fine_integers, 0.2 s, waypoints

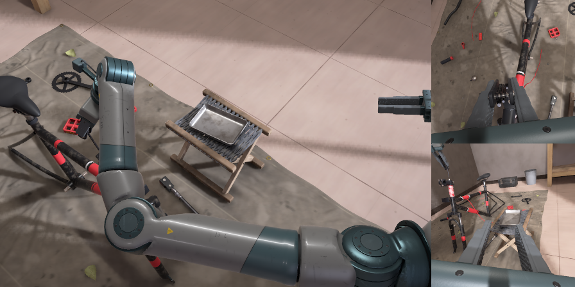R 649 -87 586, 33 91 -26, 85 -41 -33, 45. L 559 803 705, 16 48 -86, 89 -44 -8, 28. Camera -166 537 1596, 58 -7 -81, -11 -99 1
64928,-8730,58634,-17931,-8334,-10768,4479,55936,80286,70495,-23459,-14218,-5690,2826

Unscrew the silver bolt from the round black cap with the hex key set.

64932,-8725,58633,-17941,-8335,-10770,4479,55654,80605,70746,-26625,-11071,-7337,0
